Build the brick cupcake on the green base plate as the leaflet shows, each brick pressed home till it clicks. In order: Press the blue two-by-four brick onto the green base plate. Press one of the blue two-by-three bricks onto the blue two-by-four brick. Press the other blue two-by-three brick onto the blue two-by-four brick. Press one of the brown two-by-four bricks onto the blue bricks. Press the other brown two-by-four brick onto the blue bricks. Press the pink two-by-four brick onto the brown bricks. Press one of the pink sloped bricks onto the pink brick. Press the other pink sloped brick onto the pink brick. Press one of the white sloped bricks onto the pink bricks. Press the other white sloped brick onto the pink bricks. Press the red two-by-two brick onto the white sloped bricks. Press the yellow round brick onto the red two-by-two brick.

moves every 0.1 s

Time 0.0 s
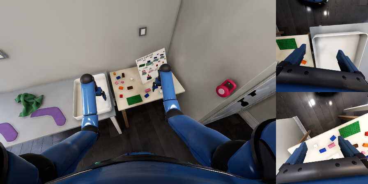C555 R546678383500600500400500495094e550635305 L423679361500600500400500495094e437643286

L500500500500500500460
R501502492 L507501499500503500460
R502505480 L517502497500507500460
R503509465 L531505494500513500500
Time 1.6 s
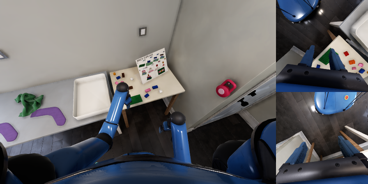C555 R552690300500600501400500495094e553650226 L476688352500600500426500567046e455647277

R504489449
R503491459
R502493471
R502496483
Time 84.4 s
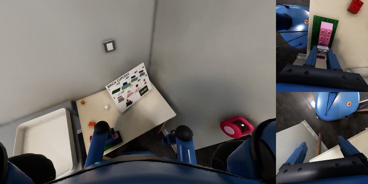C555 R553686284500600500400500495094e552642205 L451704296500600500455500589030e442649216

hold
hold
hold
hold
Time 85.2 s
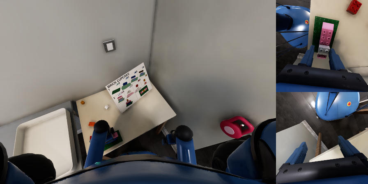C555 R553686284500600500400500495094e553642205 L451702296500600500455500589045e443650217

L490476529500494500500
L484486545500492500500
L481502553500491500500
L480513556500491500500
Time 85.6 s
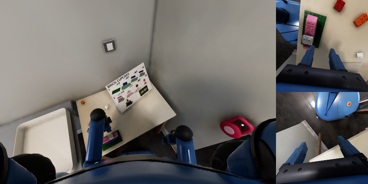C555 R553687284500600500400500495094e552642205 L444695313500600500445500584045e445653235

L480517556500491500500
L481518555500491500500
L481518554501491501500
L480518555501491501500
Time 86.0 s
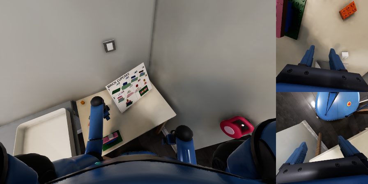C555 R553686284500600500400500495094e553642205 L436703337500600499434501575045e444653259

L481519555501491500500
L482520552501492500500
L484521546501493501500
L487520535501494501500
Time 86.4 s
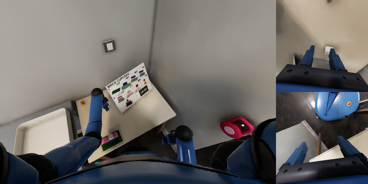C555 R553687284500600500400500495094e553642205 L428711360500600499426501567045e440645281

L493518521501495500500
L497514510
hold
L500501500
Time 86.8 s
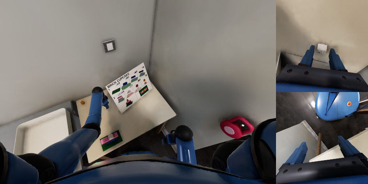C555 R553687284500600500400500495094e553642205 L426717366500600500423501563045e438642289

hold
hold
L502506502
L502511503
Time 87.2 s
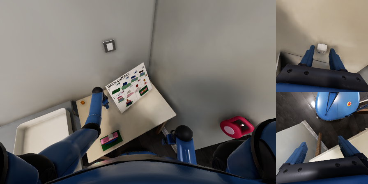C555 R553687284500600500400500495094e553642205 L426717366500600500423500564045e438641289

L501513502
L501513501
L501512501
L500508501
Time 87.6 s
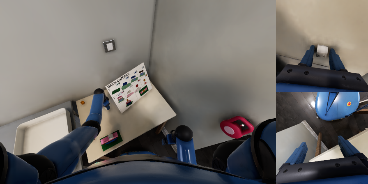C555 R553687284500600500400500495094e553642205 L426724367500600500423500564045e438640292

L500504500
hold
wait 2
L500499500500500500460
L500499500500500500460
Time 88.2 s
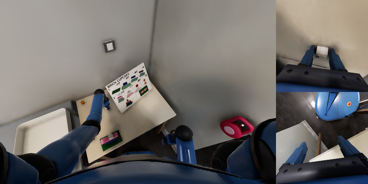C555 R553687284500600500400500495094e553642205 L426725367500600500423500564045e438639292

L500500500500500500460
hold
L500500500500500500460
hold
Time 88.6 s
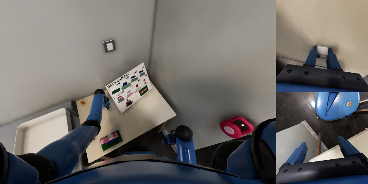C555 R553687284500600500400500495094e553642205 L426725367500600500423500564031e438639292

L500493500
L500482499
L498477489500501500500
L493480470500504500500
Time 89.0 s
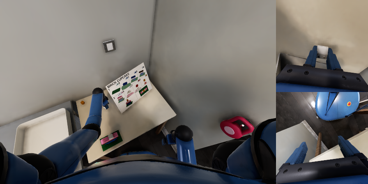C555 R553687283500600500400500495094e553642205 L426718363500600500424500565031e438642288

L492485455500507500500
L496488449499508500500
L502486449499508500500
L509482451499507500500
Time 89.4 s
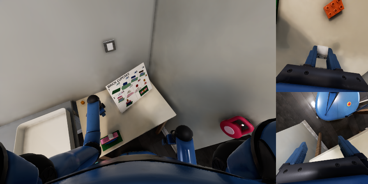C555 R553687284500600500400500495094e553642205 L425711342500600501432500573031e441651266

L514480453499507500500
L518479455499508500500
L519479455499508500500
L519481453499508500500
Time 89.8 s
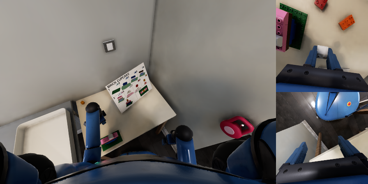C555 R553687284500600500400500495094e552642205 L432702322500600500440500580031e445654246

L518484452500508500500
L518486452500508500500
L517488453499508499500
L516491455499507499500
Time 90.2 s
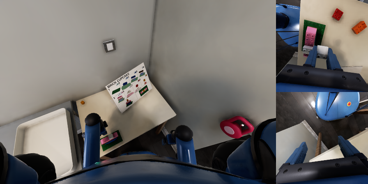C555 R553687284500600500400500495094e553642205 L439696304500600500449500586031e447652226

L513496463499505500500
L509502475500504500500
L505504486
hold
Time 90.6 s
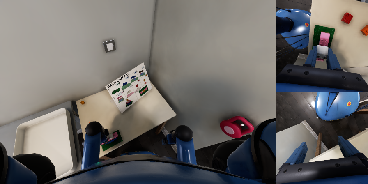C555 R553687284500600500400500495094e553642205 L443696292500600500455500589031e447648213

hold
hold
L500500500
L499502501
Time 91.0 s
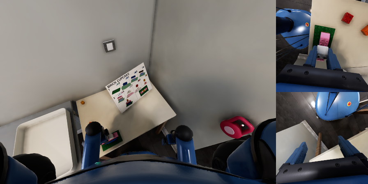C555 R553687284500600500400500495094e553642205 L443696292500600500455500589031e447648213

L498506503
L498510504
L500512502
L501511501
